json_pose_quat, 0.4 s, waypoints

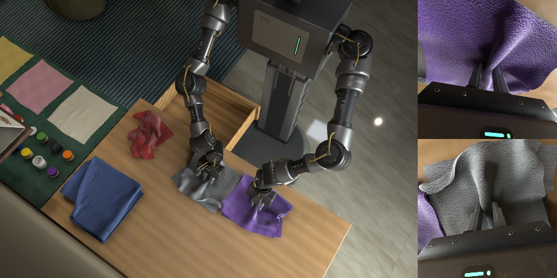R 574 -37 820, 26 -1 -97, -4 -100 0, 23. L 561 203 820, 25 1 -97, -4 100 0, 24. Base. Camera 1091 356 2482, -37 -27 -89, -54 84 -3
{"right": {"position": [0.574, -0.037, 0.820], "rotation": [0.004, 0.991, -0.019, 0.131], "gripper": 0.023}, "left": {"position": [0.561, 0.203, 0.820], "rotation": [0.128, -0.018, 0.992, 0.005], "gripper": 0.024}, "base": [0.000, 0.000, 0.000]}

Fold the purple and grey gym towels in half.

{"right": {"position": [0.575, -0.027, 0.817], "rotation": [0.002, 0.991, -0.018, 0.131], "gripper": 0.009}, "left": {"position": [0.562, 0.193, 0.817], "rotation": [0.127, -0.017, 0.992, 0.002], "gripper": 0.009}}
